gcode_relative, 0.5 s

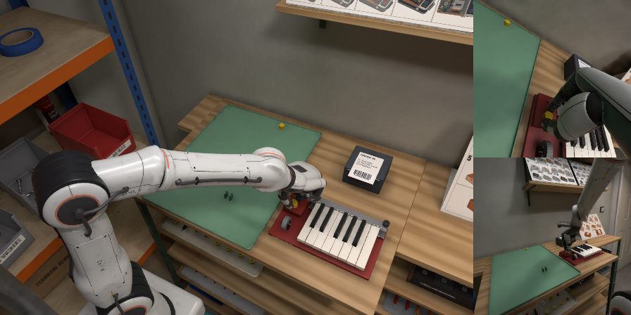R 532 -230 938, -1 1 -100, 95 -33 -1, 5, tips 22 47 176, 22 83 178, 10 64 90, -14 61 80, -31 59 72. Base. Camera -86 -450 1801, 58 38 -71, 47 -88 -9

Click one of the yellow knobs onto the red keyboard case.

G91 G1 X-0.5 Y-0.1 Z-7.3 A0.0 B0.0 C0.0 S0.0
